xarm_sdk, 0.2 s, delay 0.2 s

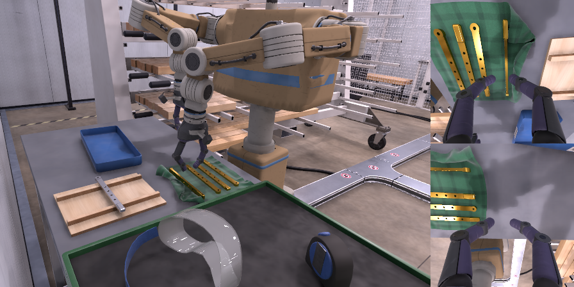R 291 -128 103, 0 0 -100, -16 -99 0, 27, tips 0 -22 146, 0 22 146. L 399 46 69, -2 -13 -99, 99 -15 0, 23, tips 0 20 146, 0 -20 147. Base. Camera 904 652 459, -66 -66 -37, -72 69 5
right.set_servo_cartesian([290.8, -127.7, 103.3, -179.7, 0.1, -9.1])
right.set_gripper_position(183)
right.move_thumb(0.0, -22.2, 145.8)
right.move_index(0.0, 21.5, 146.2)
left.set_servo_cartesian([399.2, 45.8, 68.8, -179.8, 7.7, 81.2])
left.set_gripper_position(154)
left.move_thumb(0.0, 19.9, 146.1)
left.move_index(0.0, -19.6, 147.3)
base.move(0.0, 0.0, 0.0)

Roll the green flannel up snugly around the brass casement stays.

right.set_servo_cartesian([291.7, -128.7, 103.4, -179.9, 0.1, -9.2])
right.set_gripper_position(186)
right.move_thumb(0.0, -22.0, 146.4)
right.move_index(0.0, 21.6, 146.1)
left.set_servo_cartesian([401.5, 43.9, 68.5, -179.9, 8.0, 82.4])
left.set_gripper_position(152)
left.move_thumb(0.0, 20.2, 146.3)
left.move_index(0.0, -19.6, 146.2)
base.move(0.0, -0.1, 0.0)
